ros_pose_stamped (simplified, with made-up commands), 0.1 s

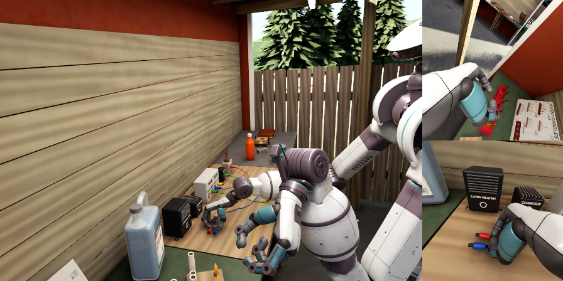R 791 -76 806, 8 44 -89, 98 -19 0, 0, tips 25 45 133, 28 67 135, 8 55 90. L 485 545 1197, 78 31 -54, 54 -77 34, 10, tips 24 -37 133, 26 -80 135, 9 -54 92. Base. Camera 355 1034 1599, 33 -90 -28, -94 -32 -7
right_pose: {position: {x: 0.7908, y: -0.0764, z: 0.8056}, orientation: {x: -0.751, y: -0.619, z: -0.178, w: 0.148}}
right_gripper: {position: 0.0000}
right_thumb: {thumb_x: 0.0249, thumb_y: 0.0451, thumb_z: 0.1330}
right_index: {index_x: 0.0279, index_y: 0.0665, index_z: 0.1352}
right_middle: {middle_x: 0.0084, middle_y: 0.0545, middle_z: 0.0896}
left_pose: {position: {x: 0.4849, y: 0.5448, z: 1.1971}, orientation: {x: 0.810, y: 0.339, z: 0.479, w: 0.012}}
left_gripper: {position: 0.0100}
left_thumb: {thumb_x: 0.0239, thumb_y: -0.0367, thumb_z: 0.1333}
left_index: {index_x: 0.0259, index_y: -0.0797, index_z: 0.1354}
left_middle: {middle_x: 0.0089, middle_y: -0.0545, middle_z: 0.0923}
base: {forward: 0.0000, left: 0.0000, turn_left: 0.000}

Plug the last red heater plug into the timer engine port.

right_pose: {position: {x: 0.7914, y: -0.0765, z: 0.8036}, orientation: {x: -0.751, y: -0.619, z: -0.178, w: 0.147}}
right_thumb: {thumb_x: 0.0249, thumb_y: 0.0508, thumb_z: 0.1311}
right_index: {index_x: 0.0285, index_y: 0.0617, index_z: 0.1328}
right_middle: {middle_x: 0.0084, middle_y: 0.0545, middle_z: 0.0856}
left_pose: {position: {x: 0.4855, y: 0.5448, z: 1.1972}, orientation: {x: 0.810, y: 0.339, z: 0.479, w: 0.012}}
left_gripper: {position: 0.0103}
left_thumb: {thumb_x: 0.0239, thumb_y: -0.0364, thumb_z: 0.1337}
left_index: {index_x: 0.0256, index_y: -0.0797, index_z: 0.1353}
left_middle: {middle_x: 0.0089, middle_y: -0.0545, middle_z: 0.0918}
base: {forward: 0.0001, left: 0.0000, turn_left: 0.000}
